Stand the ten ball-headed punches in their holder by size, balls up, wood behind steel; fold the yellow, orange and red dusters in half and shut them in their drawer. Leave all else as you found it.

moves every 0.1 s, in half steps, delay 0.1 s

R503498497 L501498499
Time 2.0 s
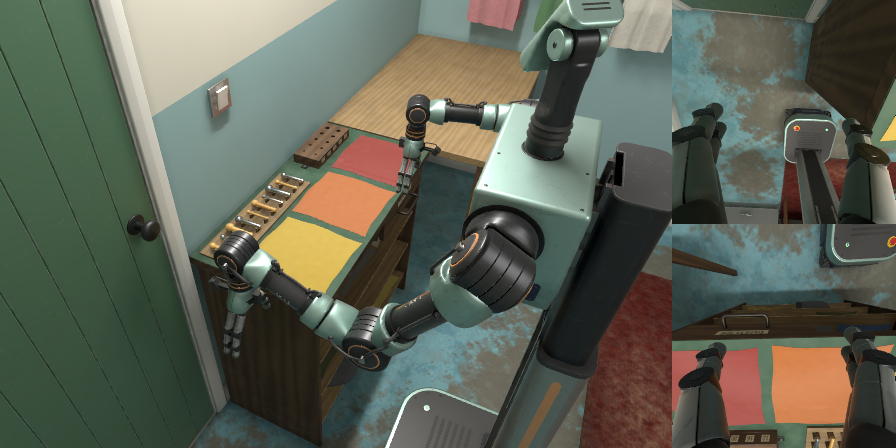C541 R561731576500600500458500409126t500425646i512574647m488574647e638670554 L454733429500600500542500591126t500575645i512426647m488426647e522702398

R500496497500504500500
R500494497500508500500
R499494499500514500500
R499492499500520500500
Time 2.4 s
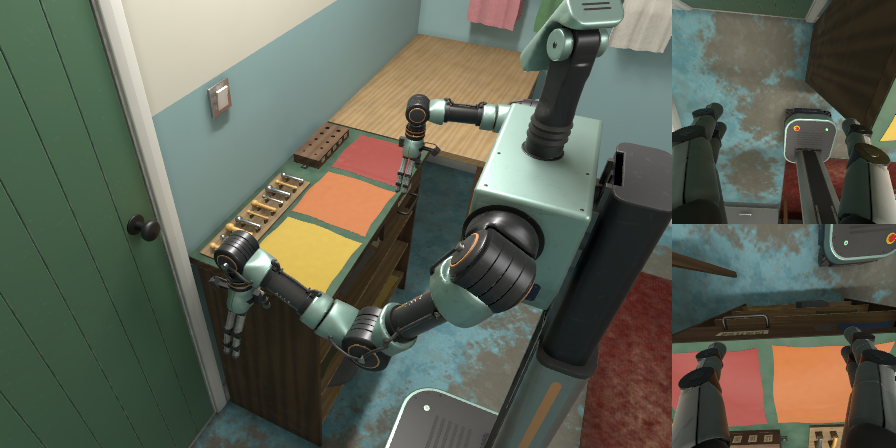C541 R561731576500600499455499410126t500425646i512574647m488574647e638670554 L454733429500600500542500591126t500575645i512426647m488426647e522701398

R496490499500526500500
R493488499501532501500
R491488497501536501500
R491488497500538500500
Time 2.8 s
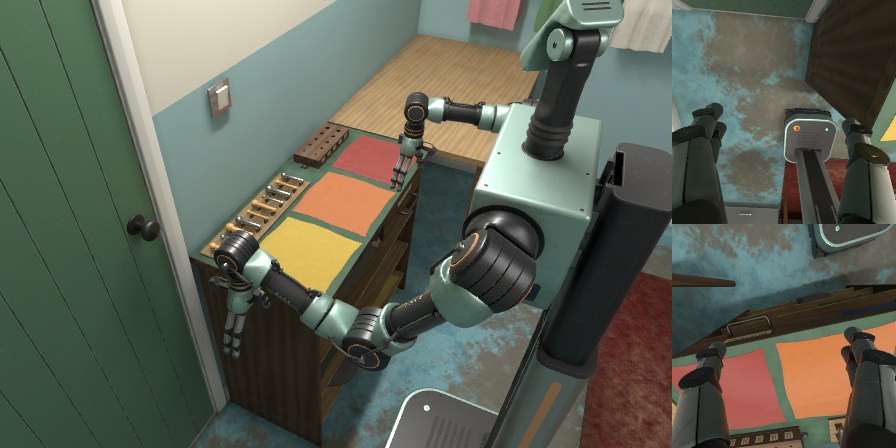C541 R560730576499600500438499422126t500425646i512574647m488574647e637671554 L454733429500600500542500591126t500575645i512426647m488426647e522701398

R493488499500538500500
R494488500501538499500
R494486497501538499500
R493488496500538500500
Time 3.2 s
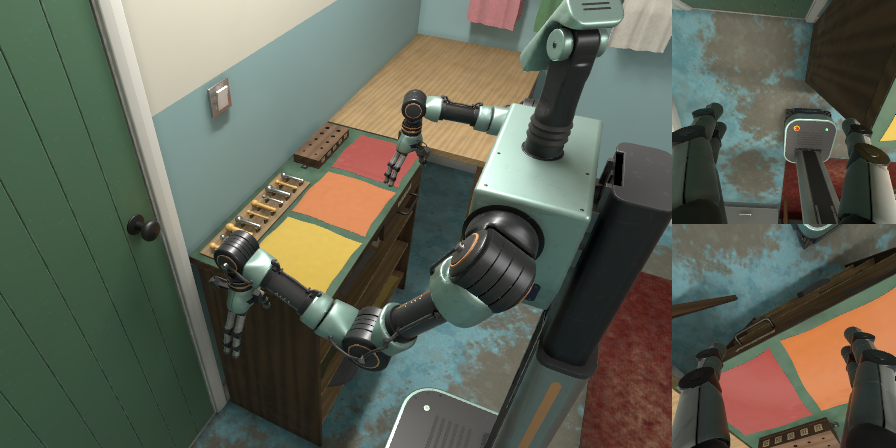C541 R558728576500600500419500441126t500425646i512574647m488574647e635673553 L454733429500600500542500591126t500575645i512426647m488426647e522701398

R493488499500540500500
R493488499501540501500
R493488499501540501500
R493486499500538500500
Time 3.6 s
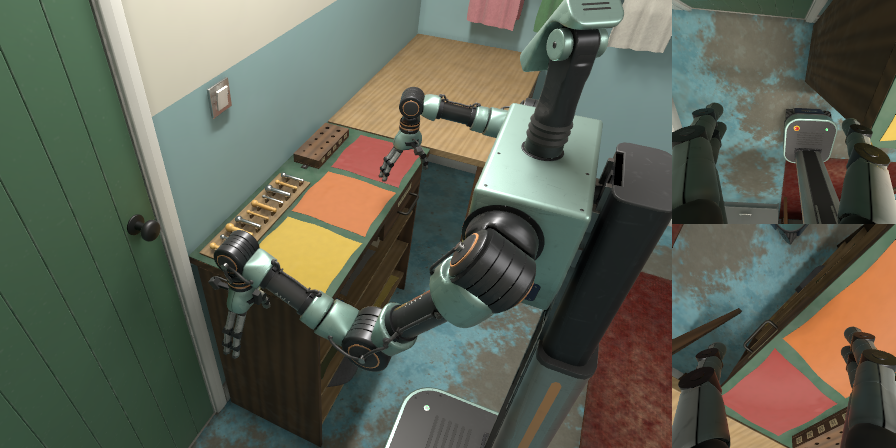C541 R556726576500600500406500466126t500425646i512574647m488574647e633675553 L454733429500600500542500591126t500575645i512426647m488426647e522701398

R493486499500538500500
R493488499500536500500
R494490497500534500500
R494490497500530500500
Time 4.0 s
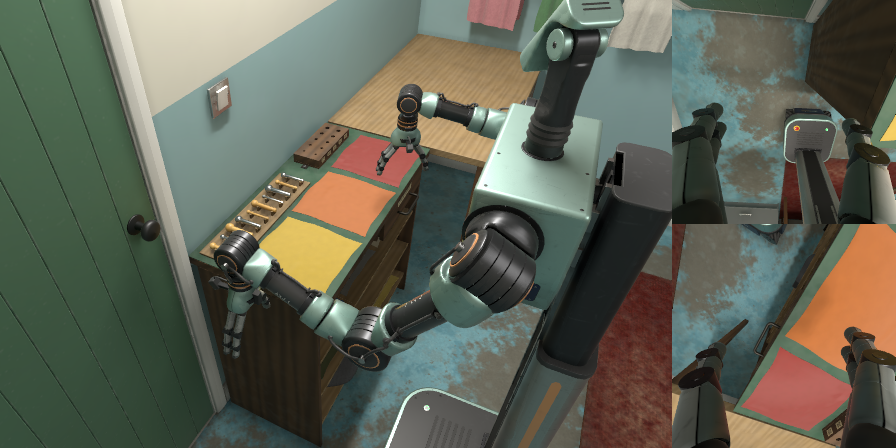C541 R554724576500600500400500492126t500425646i512574647m488574647e630676553 L454733429500600500542500591126t500575645i512426647m488426647e522701398

R497490497500522500500
R497492497500516500500
R499496499500510500500
hold
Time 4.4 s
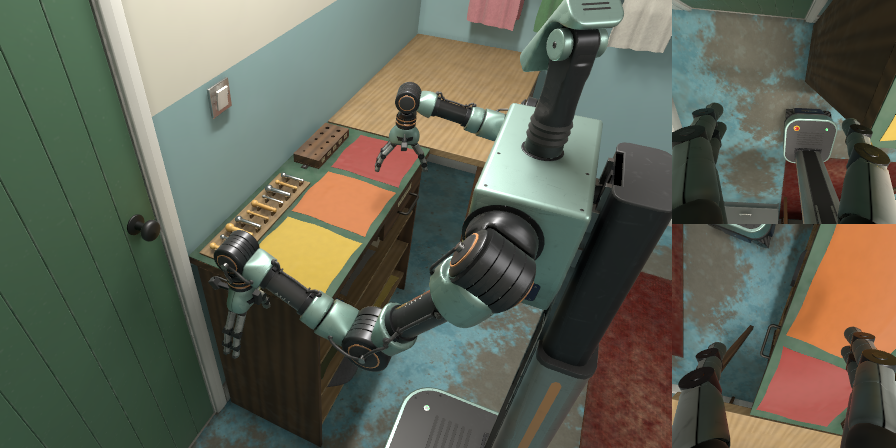C541 R554722576500600500400500506126t500425646i512574647m488574647e628678552 L454733429500600500542500591126t500575645i512426647m488426647e522701398

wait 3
R503496497
R503494494
hold
R504496496
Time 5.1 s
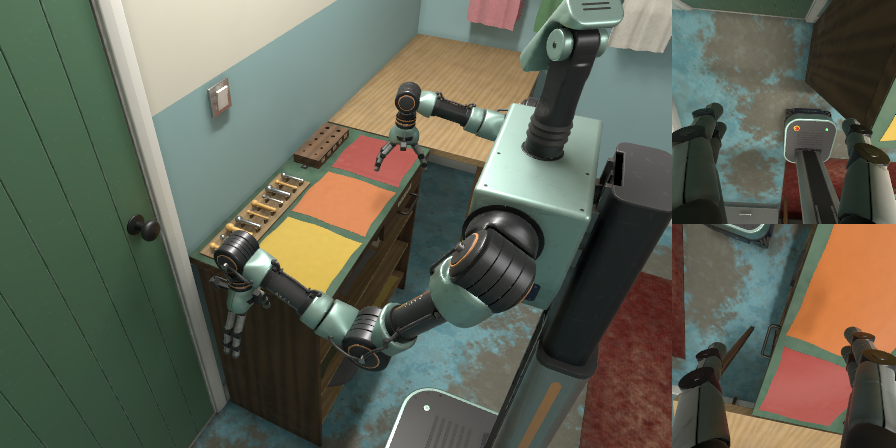C541 R553722576500600499400500508126t500425646i512574647m488574647e628678552 L454733429500600500542500591126t500575645i512426647m488426647e522701398

hold
hold
R500496497503504500500
R499496499503510500500
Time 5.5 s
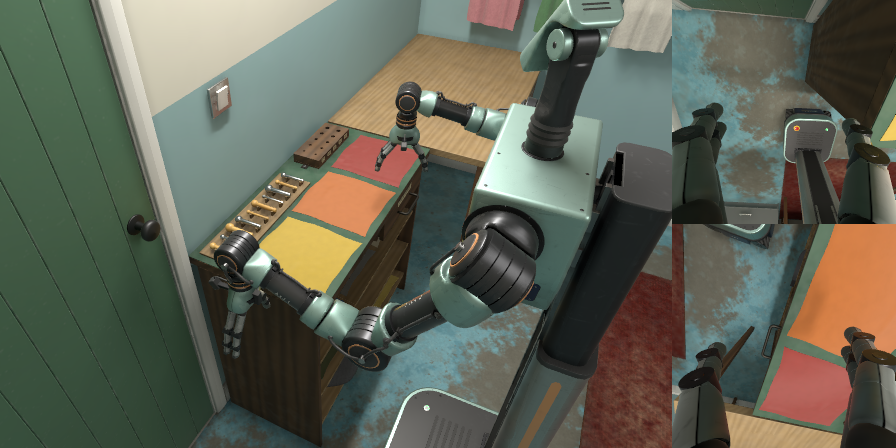C541 R554722576500600499400500508126t500425646i512574647m488574647e629677553 L454733429500600500542500591126t500575645i512426647m488426647e522701398

R499494499500516500500
R499494499500522500500
R499494499500528500500
R497492500500532500500
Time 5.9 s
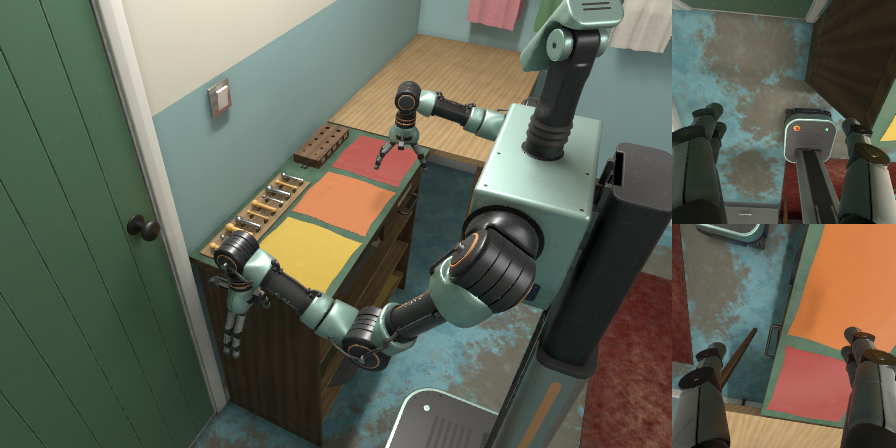C541 R553722576500600500402500519126t500425646i512574647m488574647e628678552 L454733429500600500542500591126t500575645i512426647m488426647e522701398

R497490500501536501500
R497490500501538501500
R497492500500538500500
R497492500500538500500
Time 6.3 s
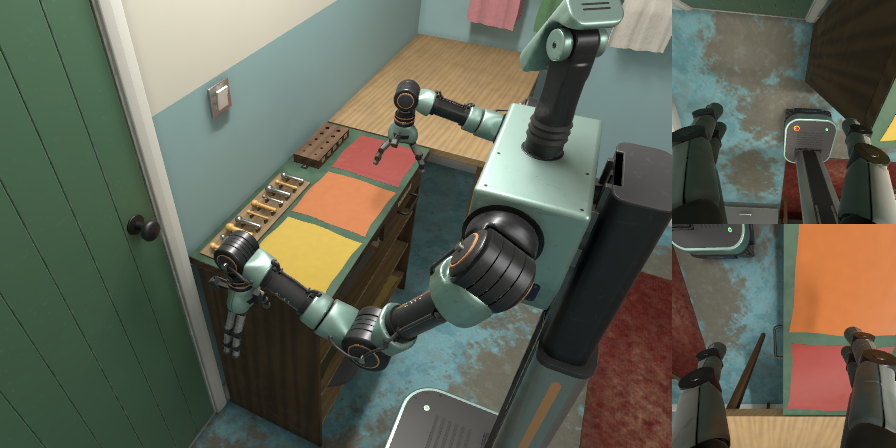C541 R552720577500600501409500542126t500425646i512574647m488574647e627678552 L454733429500600500542500591126t500575645i512426647m488426647e522701398

R497492500500536500500
R497490500501538501500
R496492499501538501500
R496492499500538500500
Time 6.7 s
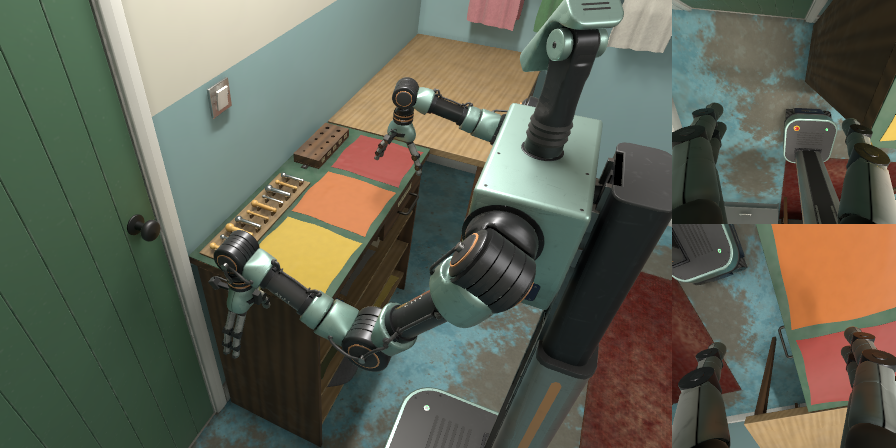C541 R551719577500600500424500565126t500425646i512574647m488574647e625679552 L454733429500600500542500591126t500575645i512426647m488426647e522701398

R497492500500536500500
R497492500500536500500
R497492500501538501500
R497492500501536501500
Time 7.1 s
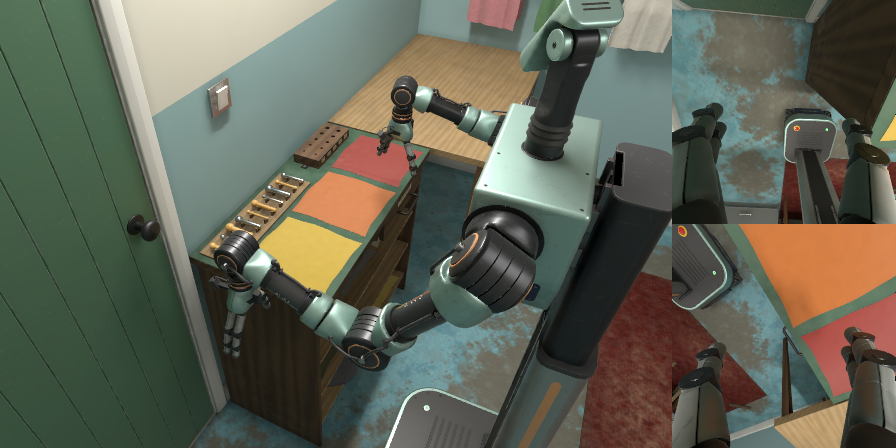C541 R550718578500600500444500583126t500425646i512574647m488574647e623680552 L454733429500600500542500591126t500575645i512426647m488426647e522701398

R497490500500536500500
R497490500500536500500
R497492500500530500500
R499494499500524500500
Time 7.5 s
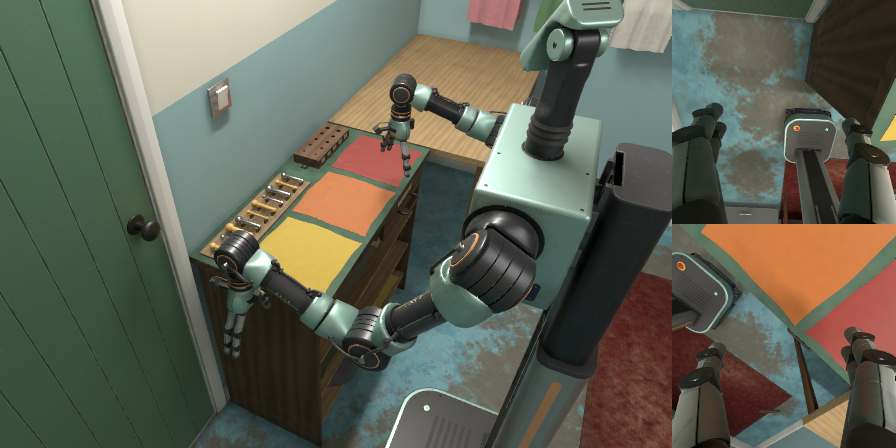C541 R549717578500600500467500595126t500425646i512574647m488574647e622680552 L454733429500600500542500591126t500575645i512426647m488426647e522701398

R500496497500518500500
R500496497500514500500
hold
hold
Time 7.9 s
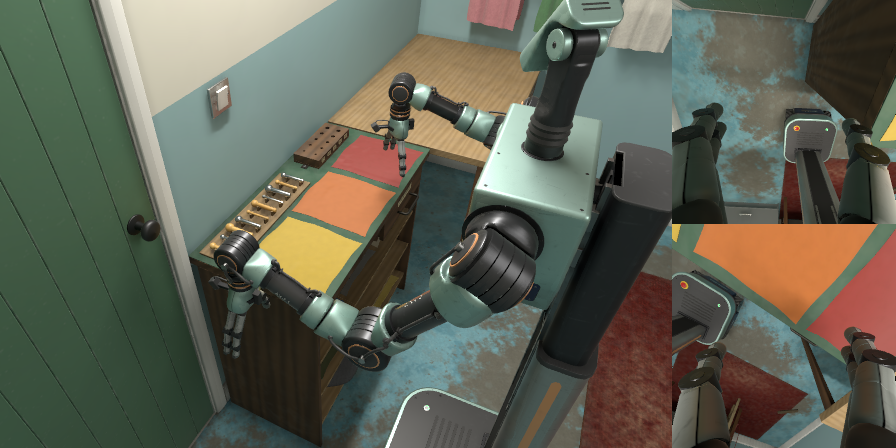C541 R549716578500600500481500598126t500425646i512574647m488574647e621680552 L454733429500600500542500591126t500575645i512426647m488426647e522701398

hold
R501496499501504501500
R501496499501510501500
R501496499500516500500
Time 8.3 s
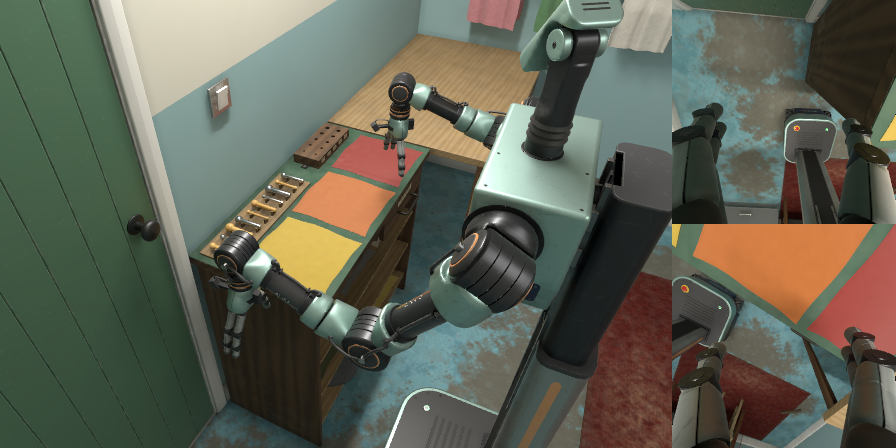C541 R549716579500600500484499599126t500425646i512574647m488574647e621680552 L454733429500600500542500591126t500575645i512426647m488426647e522701398

R500496497500522500500
R500494497500530500500
R500492497500534500500
R500492497500536500500
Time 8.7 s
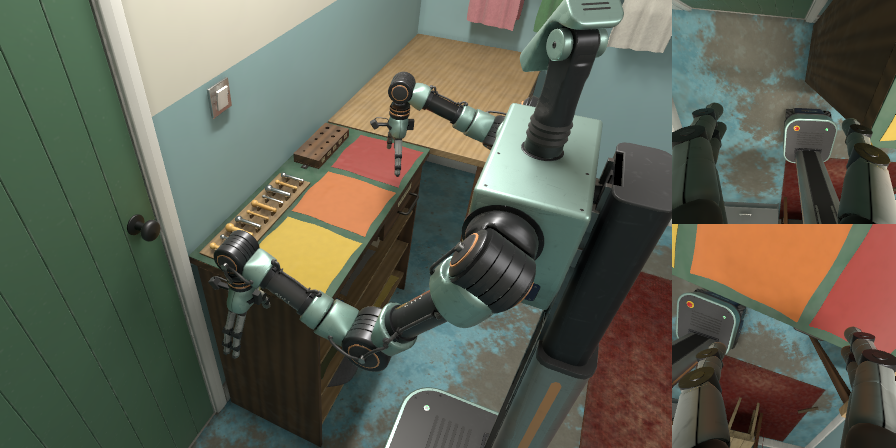C541 R548716579500600500502500600126t500425646i512574647m488574647e620680552 L454733429500600500542500591126t500575645i512426647m488426647e522701398

R499494499501538501500
R500494500501540501500
R501494499500538500500
R500494497500538500500
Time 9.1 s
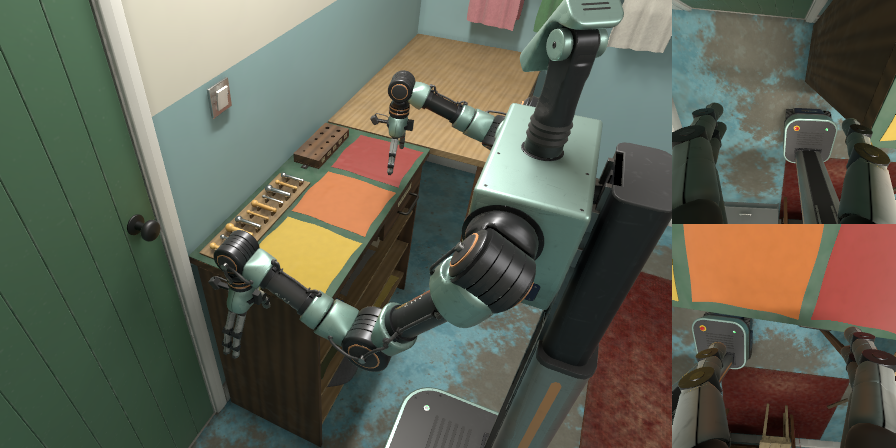C541 R548715579499600501528500596126t500425646i512574647m488574647e620680552 L454733429500600500542500591126t500575645i512426647m488426647e522701398

R500494497500538500500
R499494499500540500500
R500494500500540500500
R499494499500538500500
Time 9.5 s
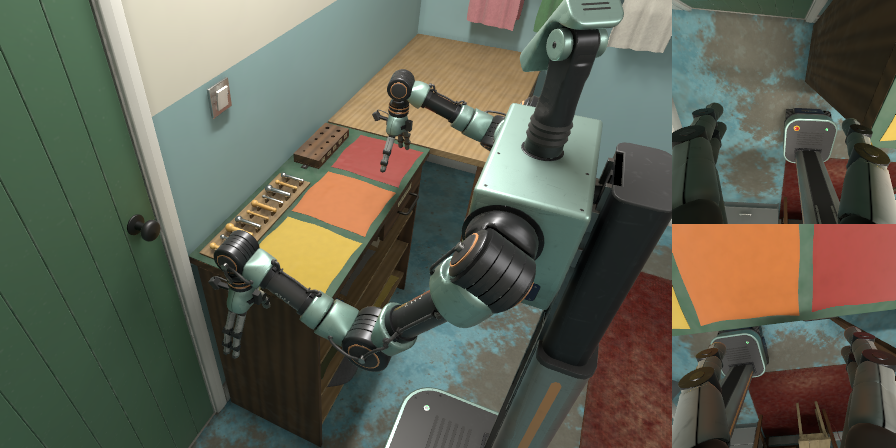C541 R548714579500600500554500584126t500425646i512574647m488574647e619680552 L454733429500600500542500591126t500575645i512426647m488426647e522701398

R500492497501538501500
R500492497501538501500
R501494499500538500500
R500494500500538500500
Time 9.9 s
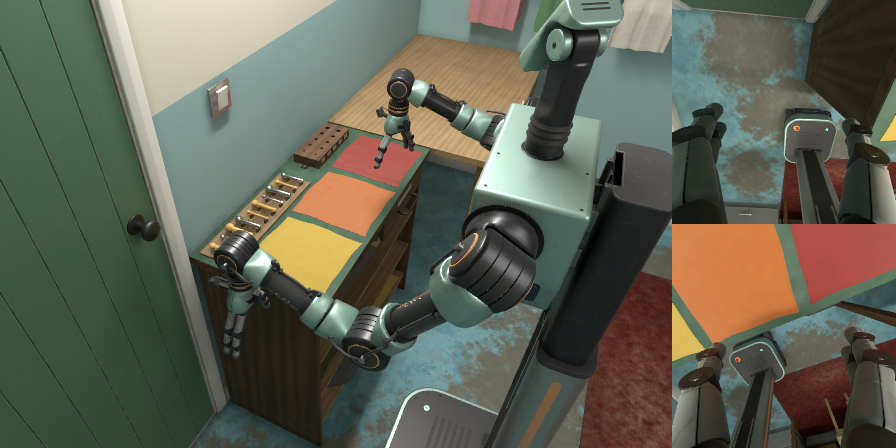C541 R547713579500600501574500567126t500425646i512574647m488574647e618680552 L454733429500600500542500591126t500575645i512426647m488426647e522701398

R499494499500536500500
R500494497500532500500
R500496497500526500500
R501496499500520500500
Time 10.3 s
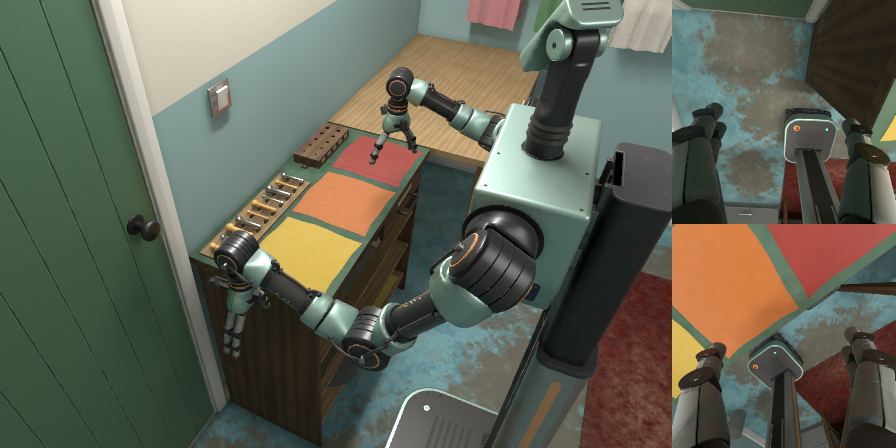C541 R547713579500600500588500547126t500425646i512574647m488574647e617681552 L454733429500600500542500591126t500575645i512426647m488426647e522701398

R501496499500514500500
hold
hold
hold
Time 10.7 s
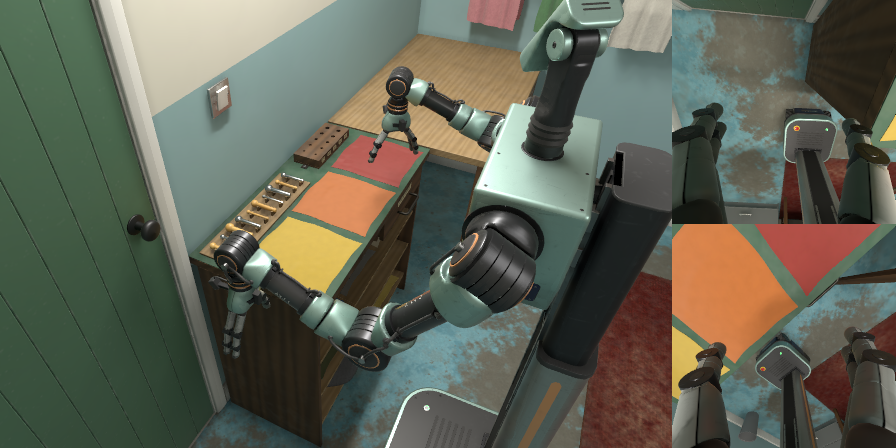C541 R547712580500600500592500539126t500425646i512574647m488574647e617680552 L454733429500600500542500591126t500575645i512426647m488426647e522701398

B501497506
B502492518
B504485532
B505479544
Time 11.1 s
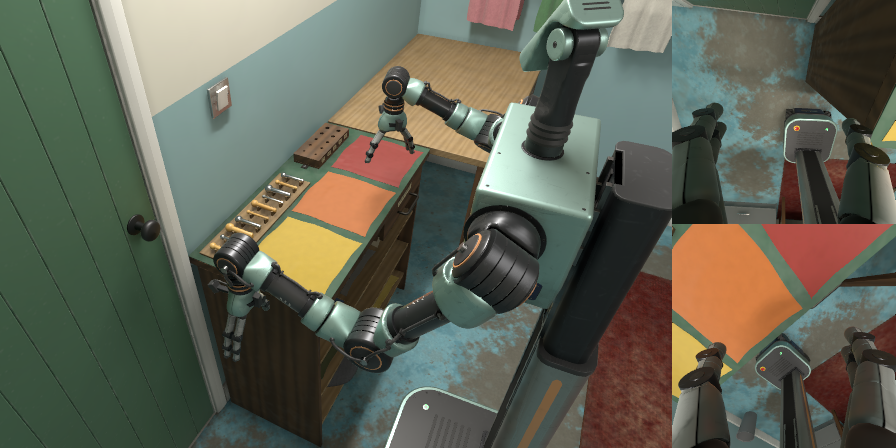C541 R542712579500600500591500542126t500425646i512574647m488574647e615681554 L454733426500600500539500592126t500575645i512426647m488426647e522701397

B507474554
B509469565
L501498499 B510466572
B511464578
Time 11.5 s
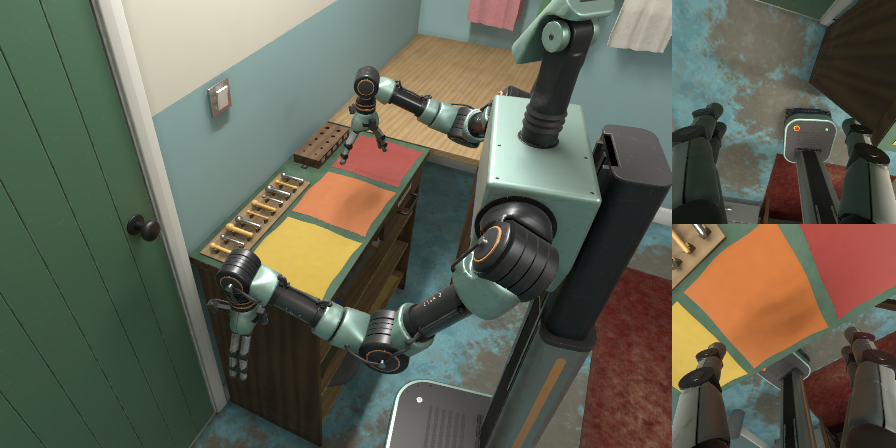C541 R524712580500600500584500554126t500425646i512574647m488574647e597681565 L457733416500600500526500596126t500575645i512426647m488426647e529701396

B511463579
B511463581
B511463580
B511465577
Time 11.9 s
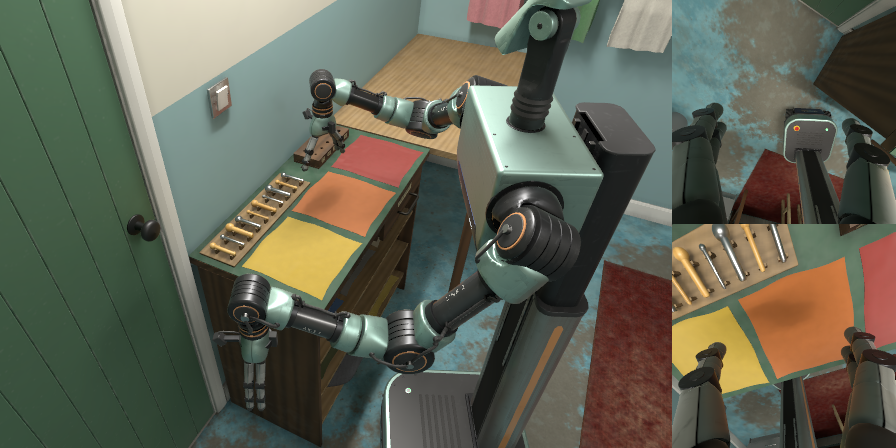C541 R489712573500600500567500574126t500425646i512574647m488574647e568681576 L465733397500600500501500600126t500575645i512426647m488426647e539701396

B510468569
B508472561
R504496496501500501500 B507476551
B505481540
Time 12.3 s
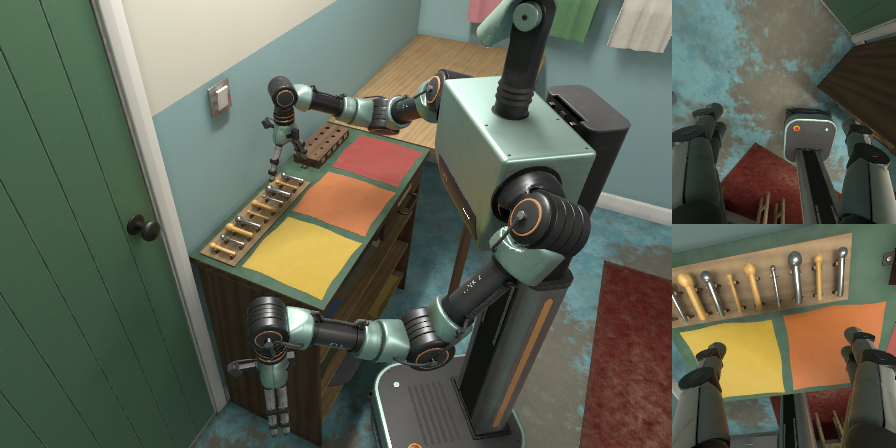C541 R464713562500600500552500585126t500425646i512574647m488574647e539681579 L474733385500600500482500598126t500575645i512426647m488426647e548701398

B503487528
B501494514
hold
hold
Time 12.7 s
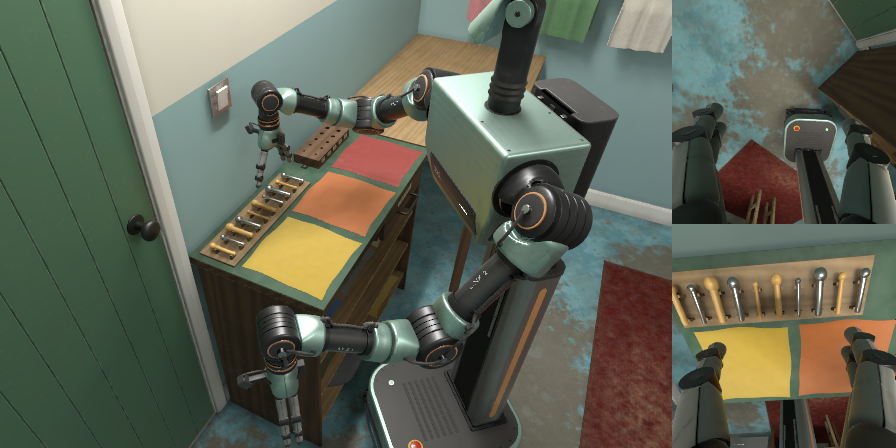C541 R456712556500600500546500589126t500425646i512574647m488574647e528681580 L479733381500600500475500597126t500575645i512426647m488426647e552702399

hold
hold
hold
hold
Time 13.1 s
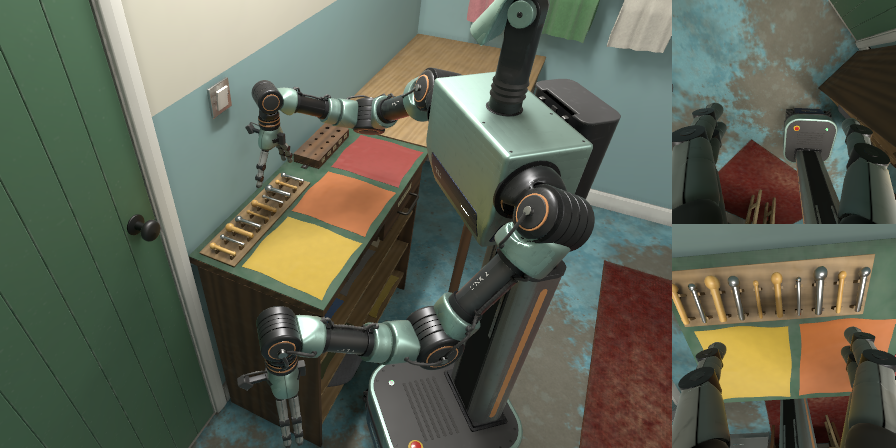C541 R456712556499600500546500589126t500425646i512574647m488574647e528681580 L479733381500600500475500597126t500575645i512426647m488426647e551701399

hold
hold
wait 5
R500498494t500505500i500495500m500495500
R496498490t500512500i500488500m500488500
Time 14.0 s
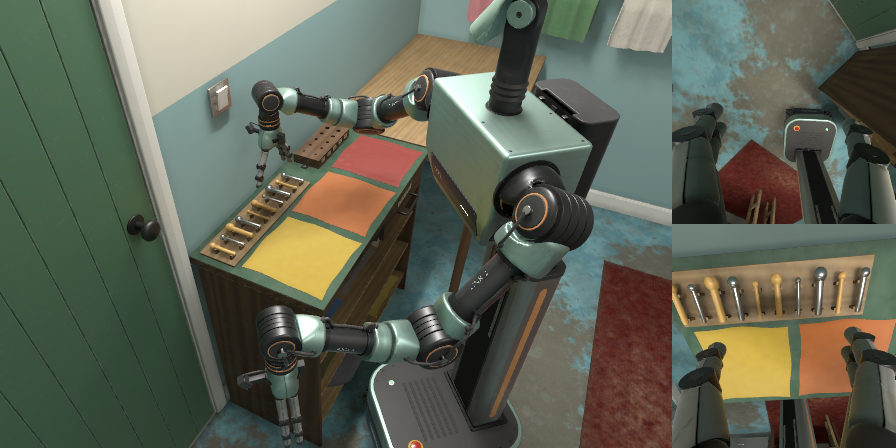C541 R456712556499600500546500589126t500425646i512574647m488574647e528681580 L479733381500600500475500597126t500575645i512426647m488426647e551701399

R490500487t500511500i500489500m500489500
R487502485t500509499i500490499m500490499
R486506483499498501500t500507500i500489500m500489500
R490504487t500506500i500489500m500489500
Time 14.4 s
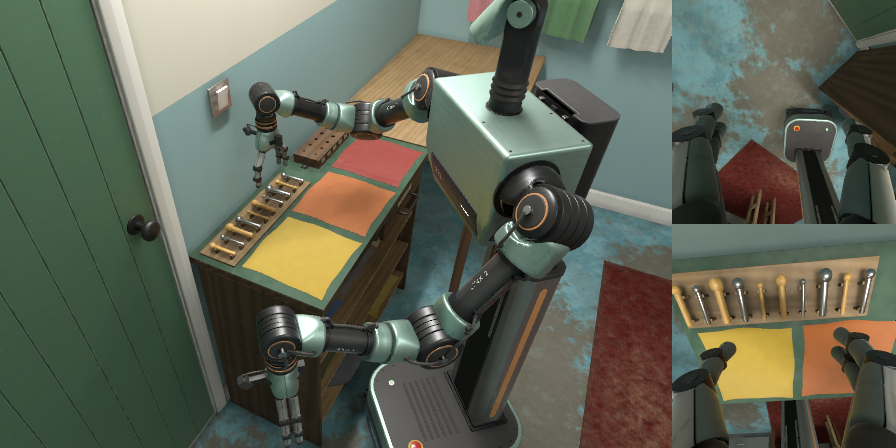C541 R454713554500600500546500589106t500438646i512560647m488560647e525683575 L479733381500600500475500597126t500575645i512426647m488426647e551701399

Rt500506500i500488500m500488500
Rt500507500i500489500m500489500
Rt500507500i500489500m500489500
Rt500508500i500488500m500488500
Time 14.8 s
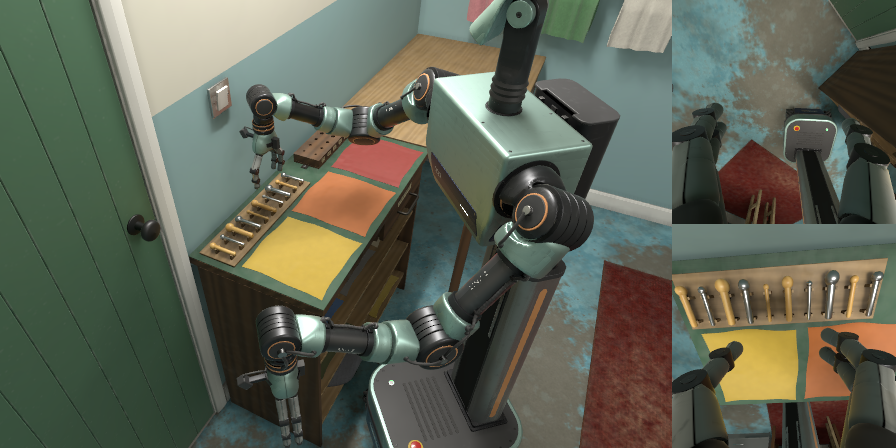C541 R452714553499600500546501589086t500445646i512548647m488548647e524685573 L479733381500600500475500597126t500575645i512426647m488426647e551701399

Rt500509500i500488500m500488500
Rt500509500i500488500m500488500
Rt500509500i500488500m500488500
Rt500510500i500495500m500495500
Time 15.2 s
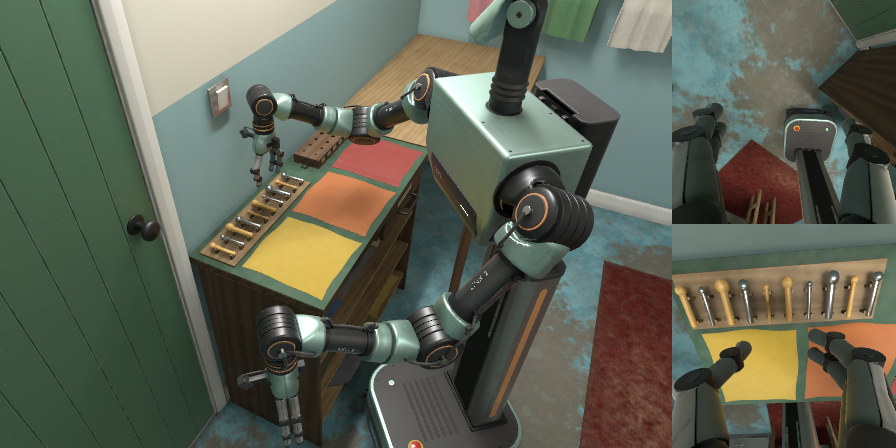C541 R452714553499600500546501589059t500456646i512533647m488533647e524685573 L479733381500600500475500597126t500575645i512426647m488426647e551701399

Rt500512500i500495500m500495500
Rt500512500
Rt500504499i500495499m500495499
Rt500510497i500490497m500490497
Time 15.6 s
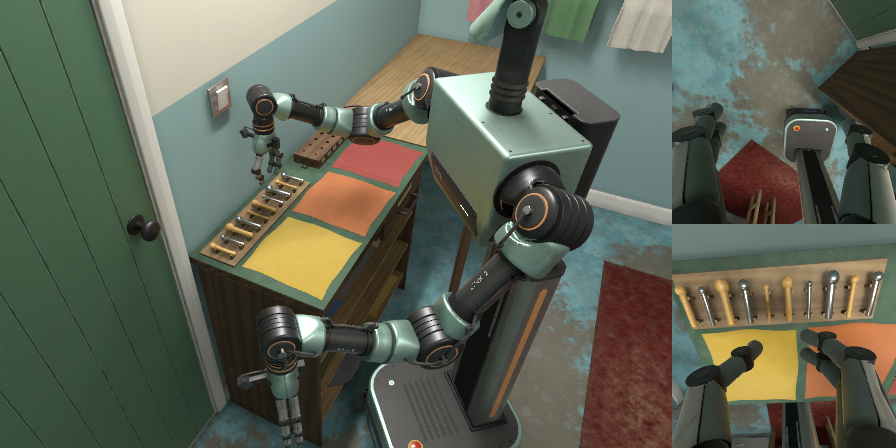C541 R452714553499600500546501589041t500467646i512526647m488526647e524685573 L479733381500600500475500597126t500575645i512426647m488426647e551701399

Rt500502500i500500499m500500499
Rt500504500i500499500m500499500
Rt500500501i500505501m500505501
Ri500503501m500503501
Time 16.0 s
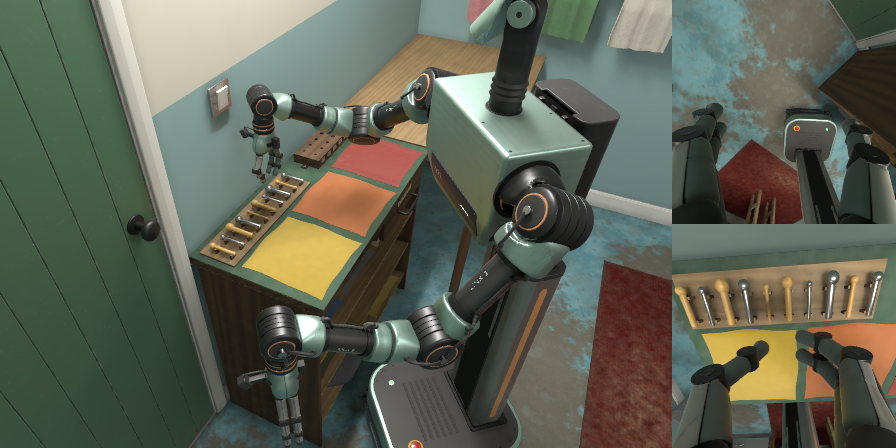C541 R452714553499600500546501589029t500475645i512521645m488521645e524685573 L479733381500600500475500597126t500575645i512426647m488426647e551701399

hold
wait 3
R497500494t500502500i500498500m500498500
R490504490500502503500t500505499i500496499m500496499
R482508485t500502500i500498500m500498500
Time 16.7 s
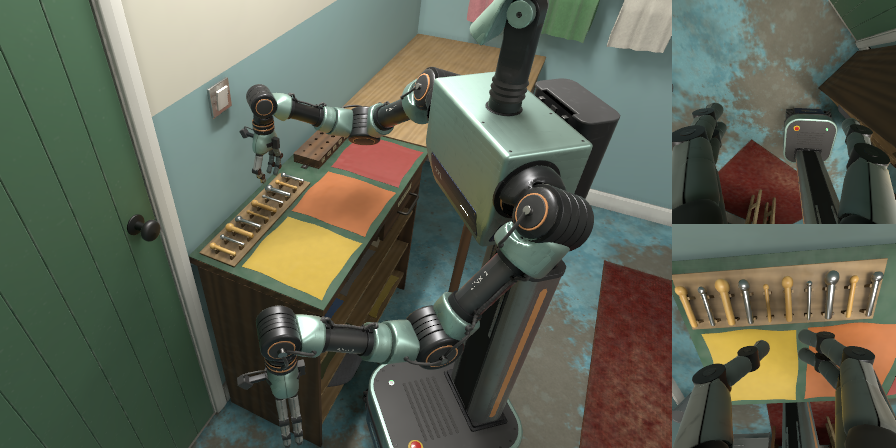C541 R452714552499600500546501589031t500476645i512523646m488523646e524685573 L479733381500600500475500597126t500575645i512426647m488426647e551701399

R476510479500500503500t500507498i500495499m500495499
R469516472500500503500t500499501i500500501m500500501
R464520468t500498501
R464524462500500503500
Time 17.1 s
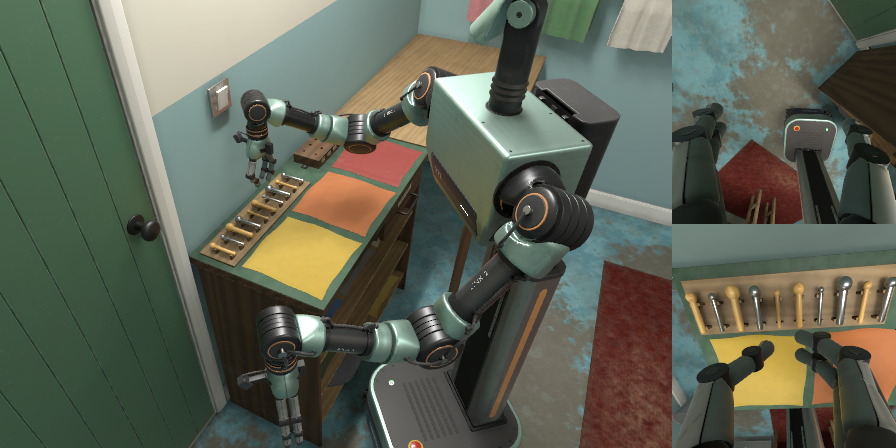C541 R447717549497600499546502589022t500481644i512520646m488520646e520688565 L479733381500600500475500597126t500575645i512426647m488426647e551701399

R469524461i500501500m500501500
R471528461500498500500
R474530461
R479534459501498499500
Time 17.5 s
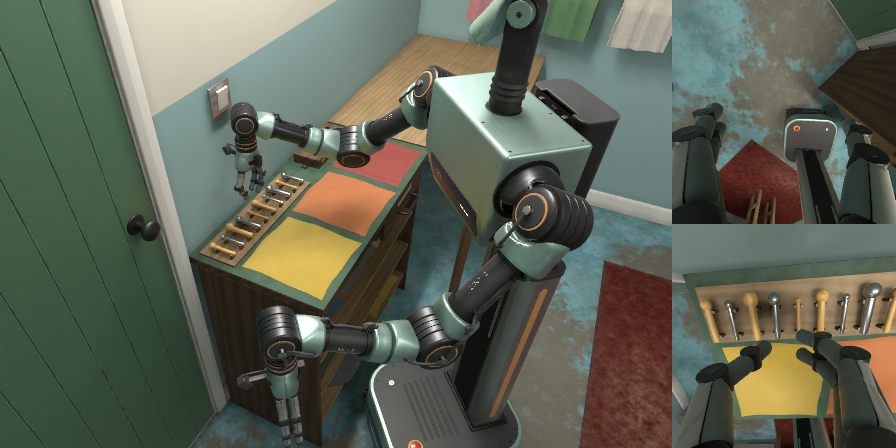C541 R439722541497600499546502589026t500478646i512521647m488521647e515691553 L479733381500600500475500597126t500575645i512426647m488426647e551702399

R483538461503498497500
R487542465501500496500
R489544469500500497500
R490540476
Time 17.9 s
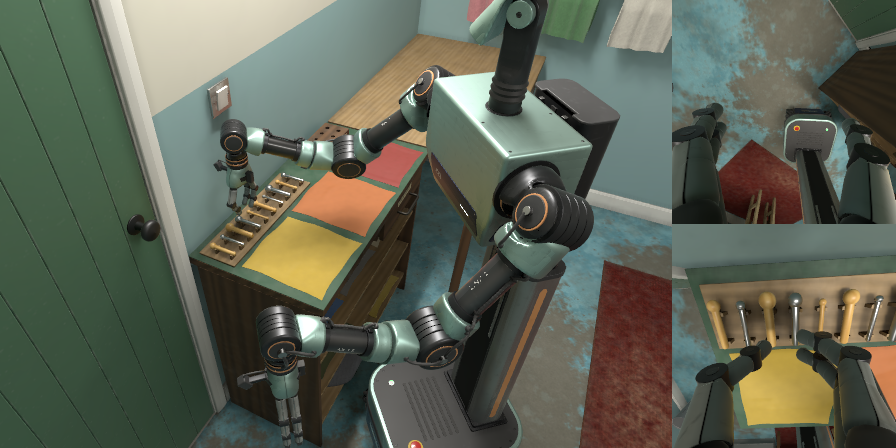C541 R435731533500600500545500589027t500478646i512521647m488521647e512692543 L479733381500600500475500597126t500575645i512426647m488426647e551702399

R490534482
R493524487
R497518492
R499508496
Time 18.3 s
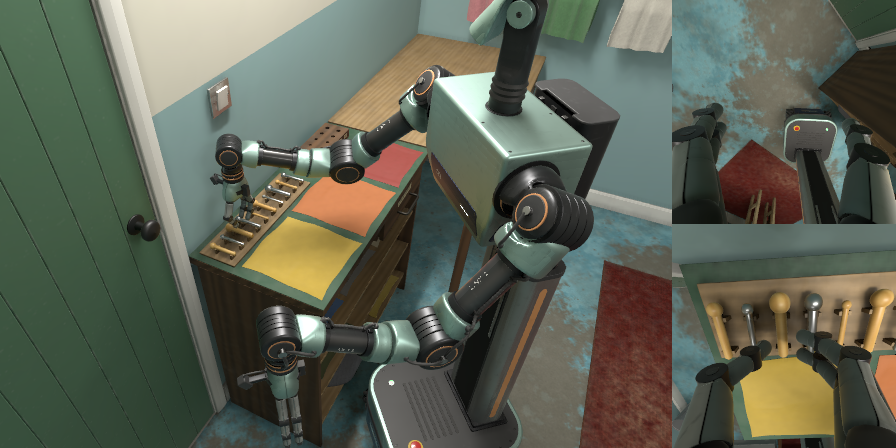C541 R432738529500600500545500589027t500478646i512521647m488521647e511692538 L479733381500600500475500597126t500575645i512426647m488426647e551702399

R501502499
hold
hold
hold
hold
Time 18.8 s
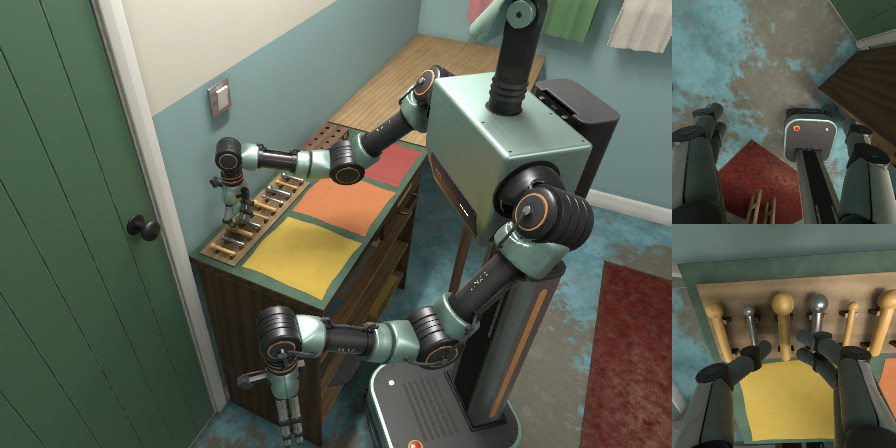C541 R432740529500600500545500589027t500478646i512521647m488521647e511693537 L479733381500600500475500597126t500575645i512426647m488426647e552702399

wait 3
R503502500
R503506500
R503512500
R503516500
R503520500
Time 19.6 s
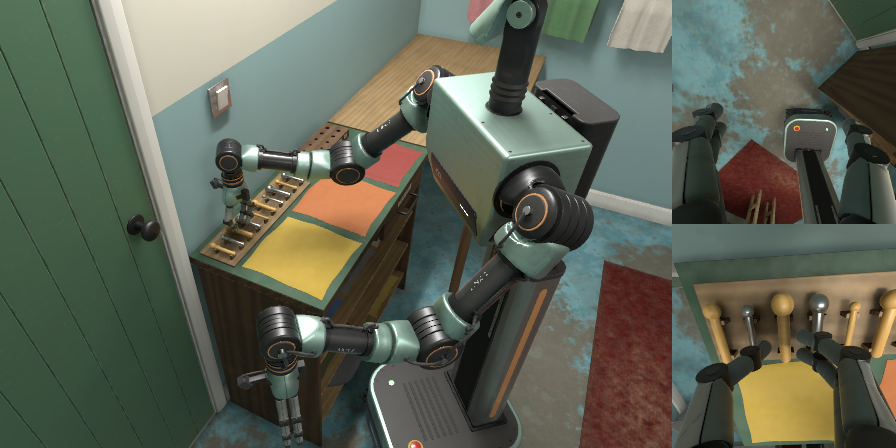C541 R432741529500600500545500589027t500478646i512521647m488521647e511693537 L479733381500600500475500597126t500575645i512426647m488426647e551702399

R503520500
R503520500
R503520500
R504516499
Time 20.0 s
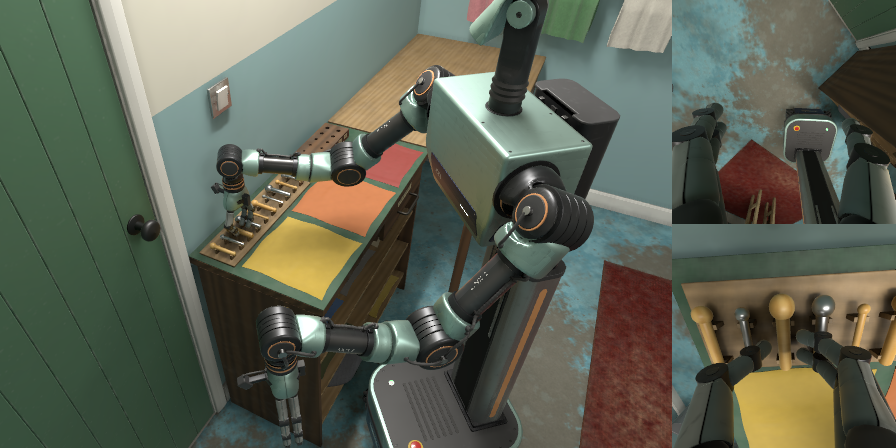C541 R432746529500600500545500589027t500478646i512521647m488521647e512693537 L479733381500600500475500597126t500575645i512426647m488426647e551702399

R501510499
hold
R503498500
hold
